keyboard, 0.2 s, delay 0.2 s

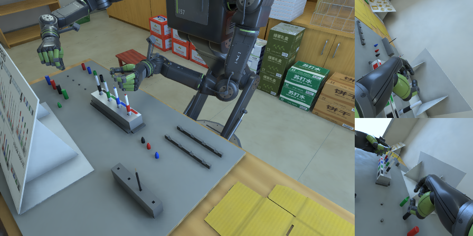R -448 436 777, 18 85 -50, 27 -53 -81, 9, tips 18 30 106, 18 65 107, 6 43 74, -10 40 66, -22 39 60. L -232 392 661, -90 -17 -40, -41 5 91, 6, tips 18 -32 106, 19 -62 107, 7 -44 69, -10 -40 61, -22 -41 54. Base. Camera 1361, -2 66 75, 100 3 0

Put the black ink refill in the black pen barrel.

R> a1 L> d15 r5 s44 k2 e6 l13 ring 0 -1 1
